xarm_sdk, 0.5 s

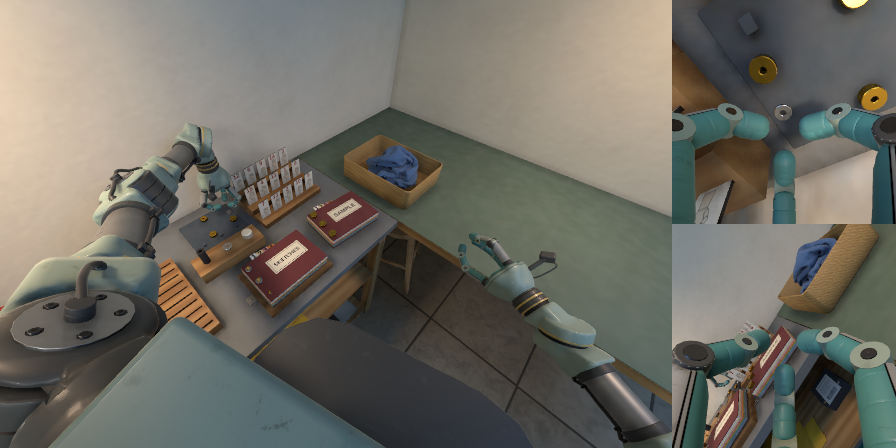R 587 -79 141, 64 77 -2, 6 -8 -99, 26, tips 0 -21 146, 18 10 146, -18 11 146. L 471 652 43, 0 0 -100, -96 29 0, 27, tips 0 21 132, 19 -10 133, -19 -10 132. Base. Head 28 48. Camera 95 38 646, 59 31 -75, 46 -89 0
right.set_servo_cartesian([587.1, -78.9, 141.3, -91.3, -5.9, -39.5])
right.set_gripper_position(155)
right.move_thumb(0.0, -21.0, 146.5)
right.move_index(18.0, 10.3, 146.3)
right.move_middle(-18.1, 11.1, 146.2)
left.set_servo_cartesian([470.5, 651.8, 42.6, 180.0, 0.0, -106.6])
left.set_gripper_position(159)
left.move_thumb(0.0, 21.4, 132.4)
left.move_index(18.5, -10.3, 132.7)
left.move_middle(-18.6, -10.3, 132.4)
base.move(0.0, 0.0, 0.0)
head.move(27.7, 48.4)

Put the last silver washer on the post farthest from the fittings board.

right.set_servo_cartesian([587.2, -79.1, 141.2, -91.3, -5.9, -39.5])
right.set_gripper_position(158)
right.move_thumb(0.0, -21.7, 145.9)
right.move_index(18.2, 10.3, 146.2)
right.move_middle(-18.2, 11.2, 146.2)
left.set_servo_cartesian([470.9, 651.2, 21.2, 180.0, -0.1, -106.6])
left.set_gripper_position(160)
left.move_thumb(0.0, 21.3, 132.4)
left.move_index(18.8, -10.1, 132.6)
left.move_middle(-18.7, -10.3, 132.3)
head.move(27.6, 48.4)
